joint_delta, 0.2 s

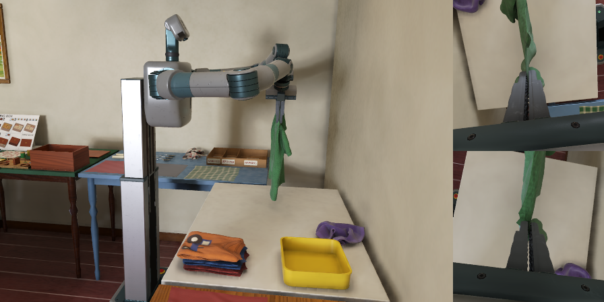R joints 93 38 -81 109 -76 75 -19, 566 -66 1233, 0 43 -90, 100 1 0, 4. L joints 95 33 -72 106 102 -99 -14, 565 107 1287, 1 -18 -98, -100 -1 0, 3. Torso joints 872. Base. Camera 529 -1790 1472, -11 97 -22, 99 12 2

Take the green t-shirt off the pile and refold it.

R427536521514496408453497 L498502505495505504495502 B500500500
